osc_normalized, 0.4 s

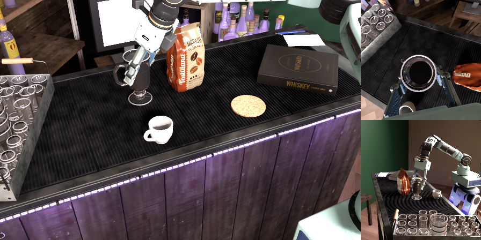R 646 282 129, 35 25 -90, 58 -82 0, 65. Camera -202 554 687, 70 -33 -64, -43 -90 -1

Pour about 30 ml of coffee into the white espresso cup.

[-0.441, 0.108, 0.250, 0.127, 0.235, -0.231, 0.20]
